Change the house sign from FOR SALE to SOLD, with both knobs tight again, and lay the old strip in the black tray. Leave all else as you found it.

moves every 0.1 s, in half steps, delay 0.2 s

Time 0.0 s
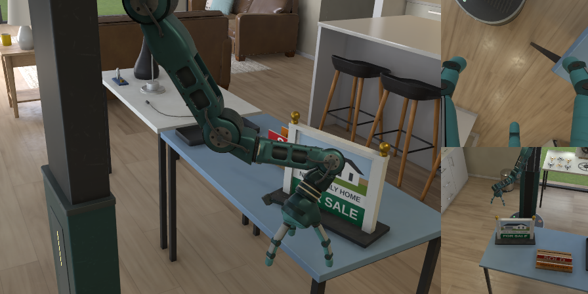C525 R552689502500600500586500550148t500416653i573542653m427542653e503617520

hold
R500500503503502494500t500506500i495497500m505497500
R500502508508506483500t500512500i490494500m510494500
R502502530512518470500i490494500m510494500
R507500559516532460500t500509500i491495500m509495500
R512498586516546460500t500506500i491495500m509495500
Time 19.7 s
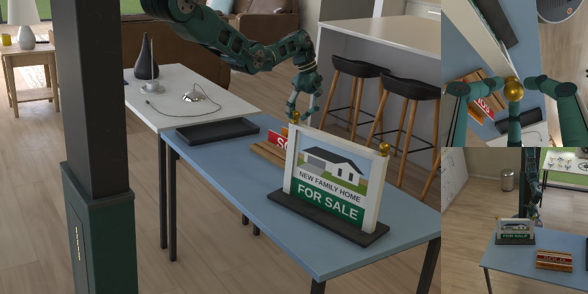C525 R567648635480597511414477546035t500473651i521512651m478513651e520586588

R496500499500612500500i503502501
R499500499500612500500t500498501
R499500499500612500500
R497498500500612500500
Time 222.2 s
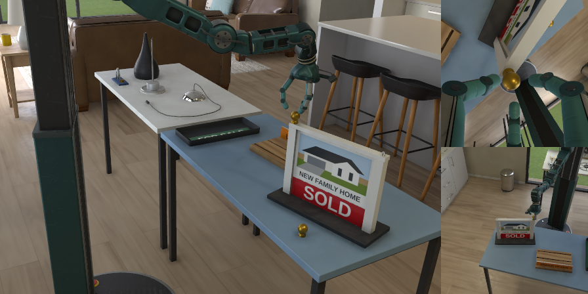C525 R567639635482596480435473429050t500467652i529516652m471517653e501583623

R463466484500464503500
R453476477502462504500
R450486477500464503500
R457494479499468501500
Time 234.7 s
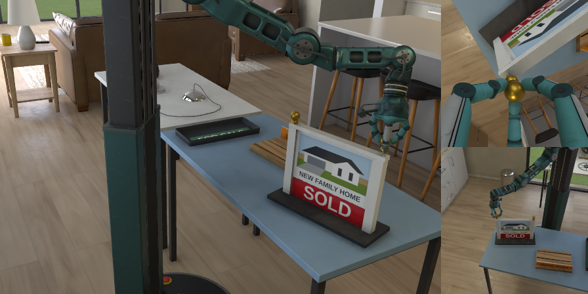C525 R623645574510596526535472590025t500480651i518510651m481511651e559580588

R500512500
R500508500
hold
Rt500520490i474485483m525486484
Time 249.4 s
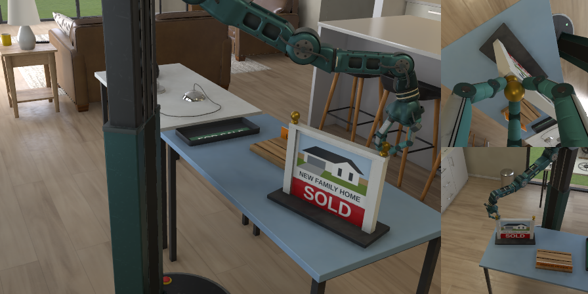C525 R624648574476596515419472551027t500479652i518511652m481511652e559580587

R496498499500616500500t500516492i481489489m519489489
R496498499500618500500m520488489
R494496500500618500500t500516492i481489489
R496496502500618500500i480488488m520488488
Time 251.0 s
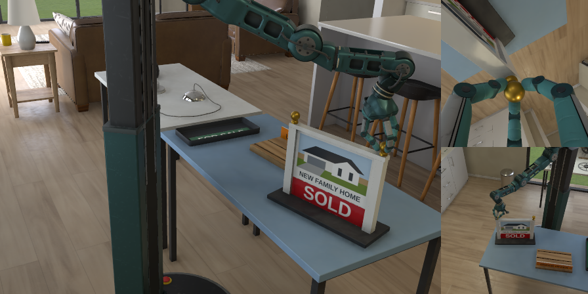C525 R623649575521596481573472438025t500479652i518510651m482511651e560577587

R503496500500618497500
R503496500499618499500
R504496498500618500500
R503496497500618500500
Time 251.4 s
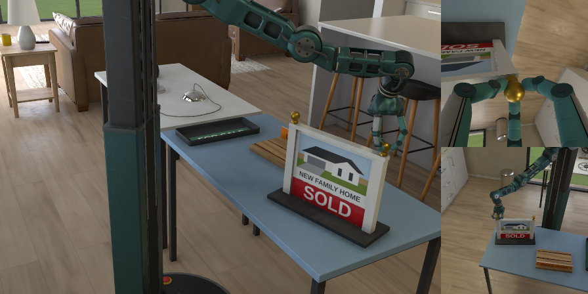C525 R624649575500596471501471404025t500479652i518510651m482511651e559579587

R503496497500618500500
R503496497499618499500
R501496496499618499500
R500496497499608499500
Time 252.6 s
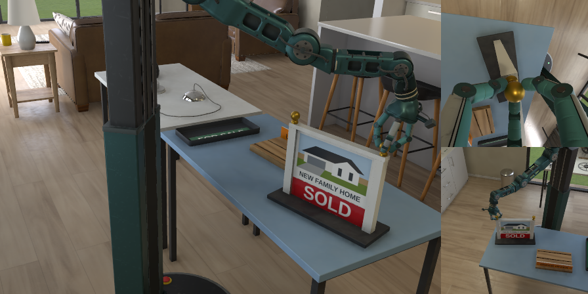C525 R624649574472596497404472492025t500479652i518510651m482511651e559580587

R499496501500482500500t500499500
R497498503501444501500t500499500i501501500m499501500
R497500503501406501500t500498500i502501500m499501500
R496500504500388500500t500497500i503502500m497502500
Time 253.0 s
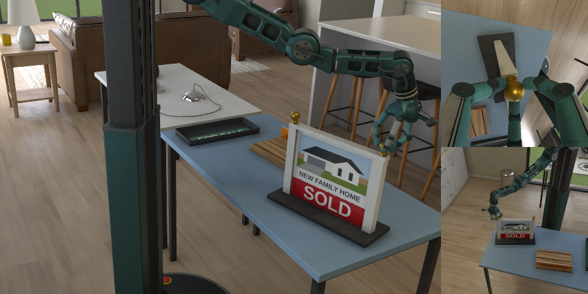C525 R624648575473596492408472474030t500477652i520511652m480512652e559580587

R496500504500384500500t500497499
R494502503500382500500
R497500500500382500500t500498500i502501500
R497500500500384500500m499501500
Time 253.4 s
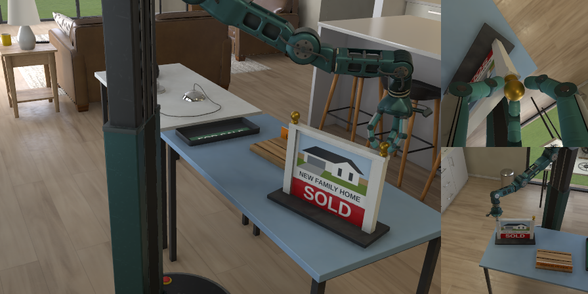C525 R623648575488596474458471414036t500473652i522513652m477513652e559580587

R497498500501384501500t500499501i502501501
R496500499501384501500
R496500499500384500500m499501500
R494500497500384500500t500499500
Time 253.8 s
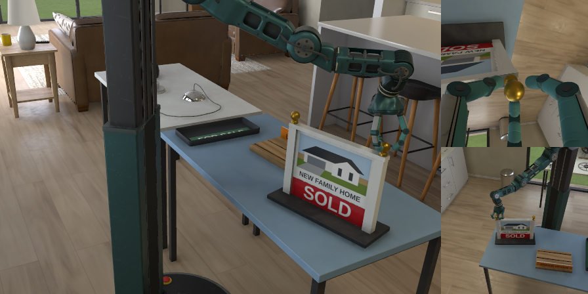C525 R624648575511596474537471412040t500472652i524514652m476514652e560578587

R497500497500382500500
R500498497500382500500
R499500499500384500500
R499500499499384501500
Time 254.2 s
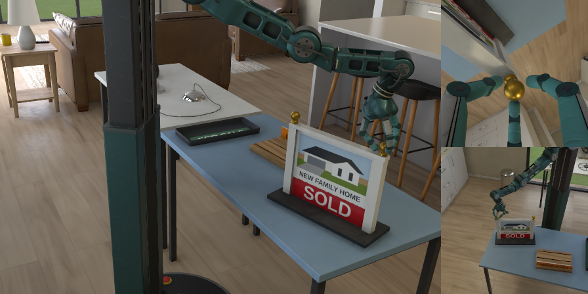C525 R623648574528596491591471471041t500471652i525514653m475514652e560578587

R500500497499382501500
R503498497500382500500
R501500499500384500500
R503500500500384500500
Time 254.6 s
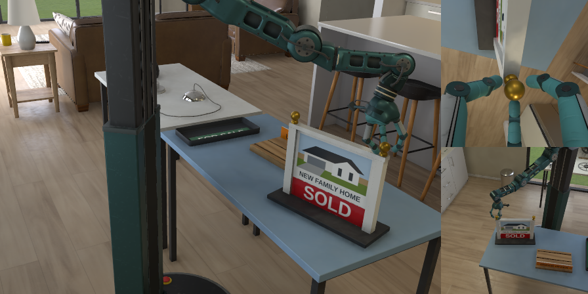C525 R623648574525596515582471549041t500471652i525514653m475514652e560578587

R503500500500384500500
R504500498500382500500
R503502500499382499500
R504500501499384499500
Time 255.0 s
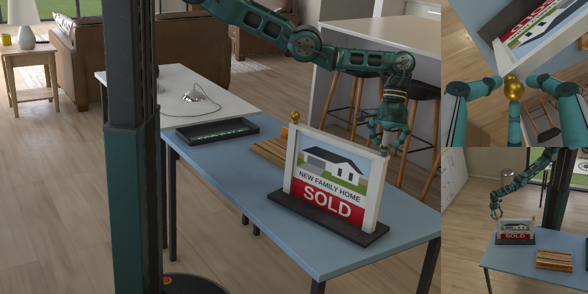C525 R623648574505596529517471594041t500471652i525514653m475514652e560578587

R503500503500384500500
R504498501500382500500
R504500501499390499500
R503500500500430497500
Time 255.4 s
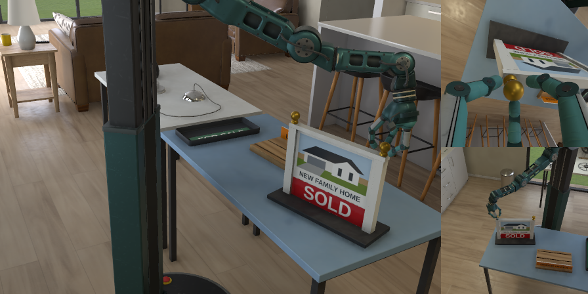C525 R623648575481596522440471574041t500471652i525514653m475514652e559579587

hold
hold
hold
hold
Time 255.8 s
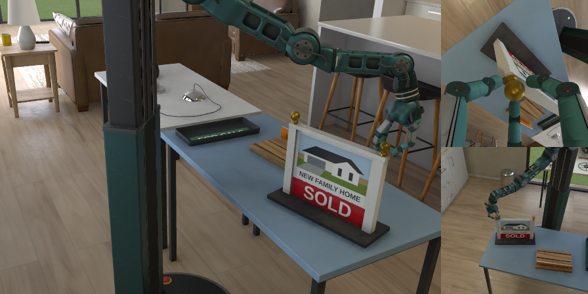C525 R624648574477596516420472553041t500471652i525514653m475514652e559580587

R499502501t500502500i497498499m501499500
Rt500508500i495497499m506496500
R499502501499502501500t500505500i495497500m508495500
R500500500500506500500t500505500m503498500
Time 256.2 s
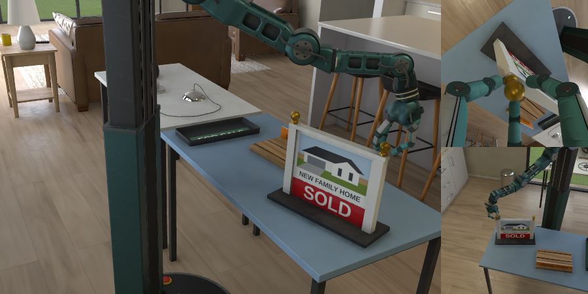C525 R624648574477596516420472553037t500473652i523513652m476514652e559580587

R500500500500514500500t500499500i496498500m504498500
R499500499500528500500t500507498i492496497m507496497
R499500499500560500500t500520491i477487486m524486486
R497500497500592500500t500531483i465480473m535480473
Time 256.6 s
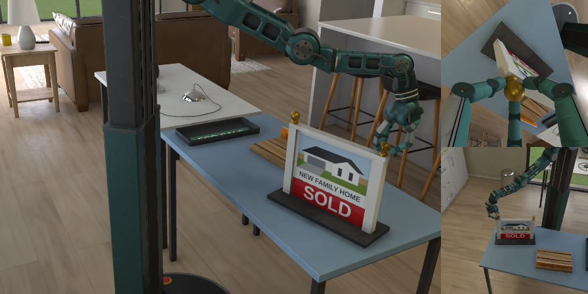C525 R623649575478596518426472561029t500476653i519511653m481511652e559580587

R497498497500608500500t500529483m535480473
R497496497500610500500t500527484i469482477m532481476
R496496499500610500500t500525486i470483479m531482478
R496496499499612501500i471483479m530483478
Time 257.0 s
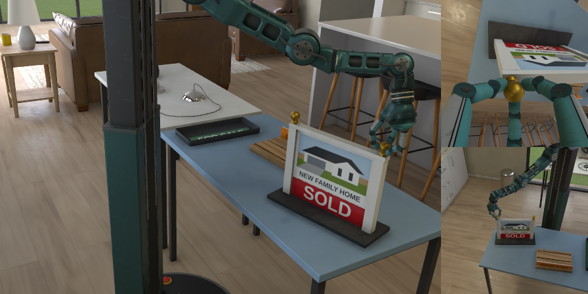C525 R623649575496596528485471595024t500479652i517510651m483510651e559580587

R494496500500610503500t500524487i471483480m530483479
R496496502501610501500
R496496502500610500500
R494496503500610500500
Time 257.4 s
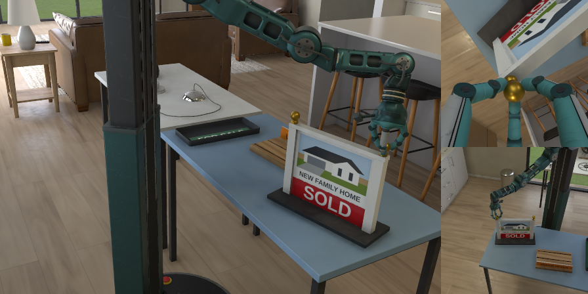C525 R624649575517596523558471576024t500479652i517510651m483510651e560578587

R496496504500610500500i472484481m529483480
R497496503501610501500
R499496504501610501500t500523487
R499496504500610500500
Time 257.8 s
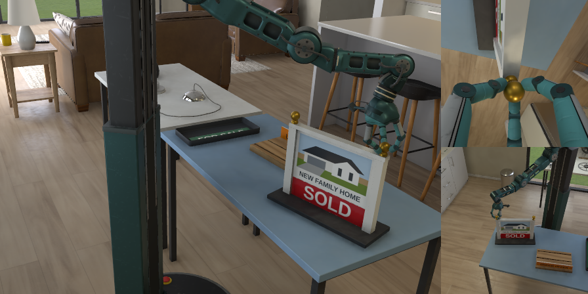C525 R623649575528596503595471510024t500479652i517510651m482510651e560578587

R499496504500610500500
R499496504500610500500
R502496504500610500500
R502496504501610499500
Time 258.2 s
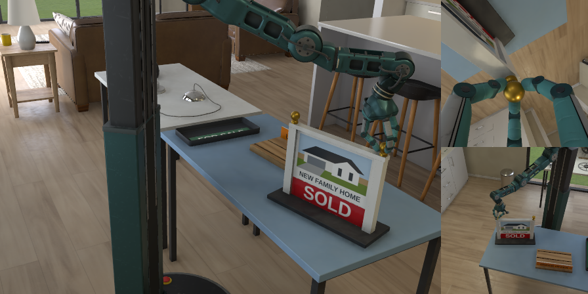C525 R623649575521596481574471439024t500479652i517510651m482510651e560578587

R503496503501610499500
R503496503501606499500
R503496503500588500500
R503496503499568499500
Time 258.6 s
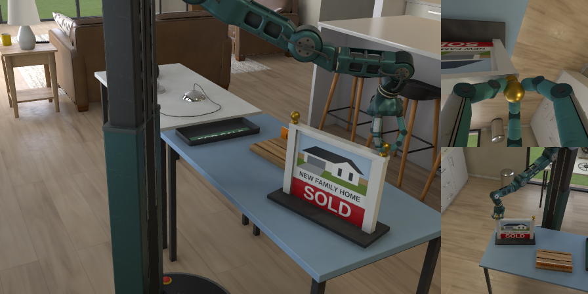C525 R623649575502596472508472404024t500479652i517510651m482510651e560578587

R501496501499556499500
R501496501500554497500
R501496501500554497500t500524486i471484480m530483479
R501496501499554499500
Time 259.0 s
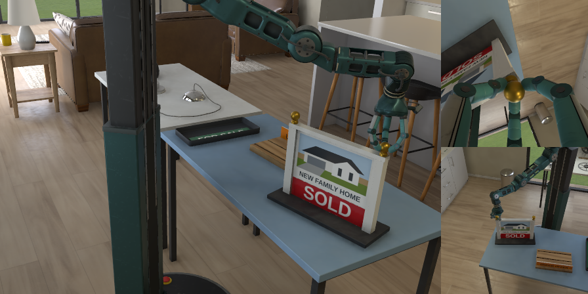C525 R623649575489596474465472411024t500479652i517510651m483510651e559579587

R501496501499554499500
R503496500499554499500
R503496500499554499500
R503496500499552499500t500525486i470483479m531483478
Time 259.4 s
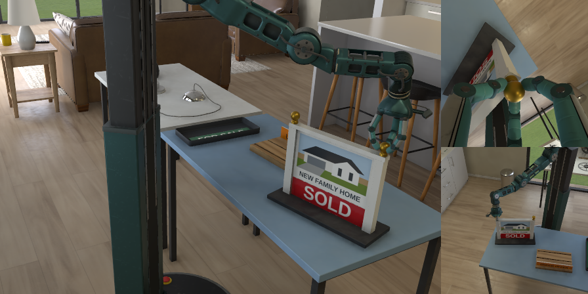C525 R623649575480596480434472430024t500479651i517510651m483510651e559579587

R499498501500500500500 B500500500
hold
hold
hold
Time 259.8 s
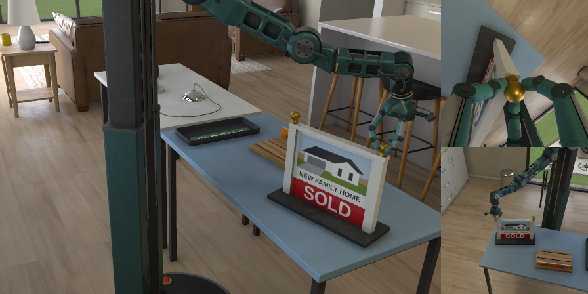C525 R623649575478596482428472437024t500479651i518510651m483510651e559579587

hold
R499498501499500499500
R499496501499510499500t500527483i467482475m534482474
R500494500499520499500t500528483i466481474m534481473
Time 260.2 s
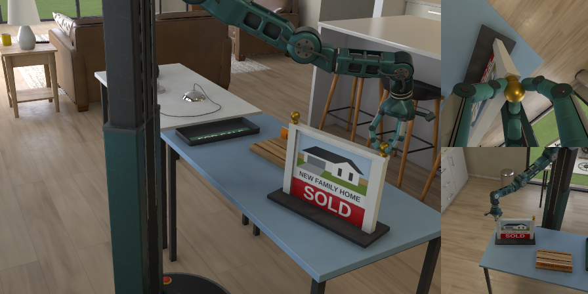C525 R623649575478596482427472438024t500479651i518510651m483510651e559579587

R501494501499524499500m534481473
R501494501499524499500i466481474m535481473
R501494501499516499500
hold
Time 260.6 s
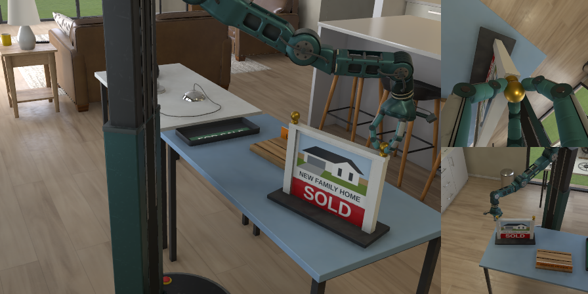C525 R623649575476596486419472449024t500480651i518510651m483510651e559580587

hold
R501494501499514499500i466481474m535481473
R500494500499524499500i466481474m535481473
R500494500499522499500m535482473
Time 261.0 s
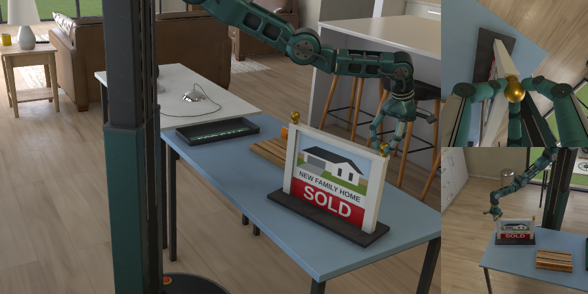C525 R623649575475596487417472453024t500480651i518510651m483510651e559580587

R501494501497514497500m534482473
Ri466481475m534482473
R501494501499506499500i466481475m535482473
Rm534482473
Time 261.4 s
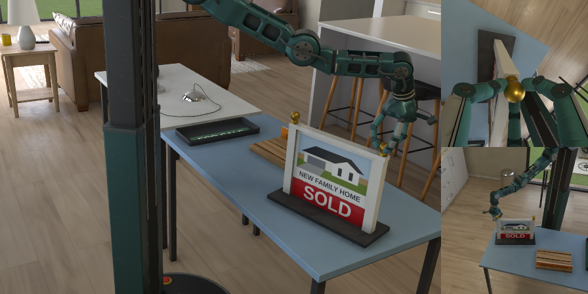C525 R623649575474596488413472460024t500480651i518510651m483510651e558581587

Ri466481475m534482473
R501494501499506499500i466481475m535482473
R501494501499516499500i466481475m535482473
R500494500499526499500i466481475m535482473
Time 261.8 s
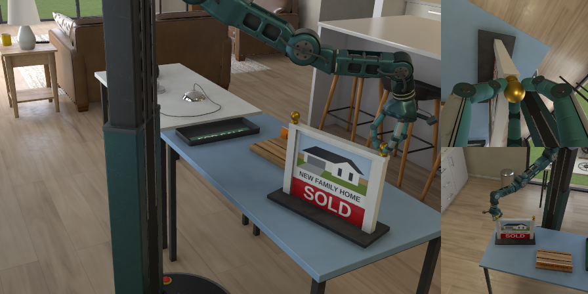C525 R623649575474596489413472460024t500480651i518510651m483510651e559580587

R500494500499524499500i466481475m535482473
Ri466481475m534482473
R501494501496508499500i466481475m535482473
Ri466482475m535482473
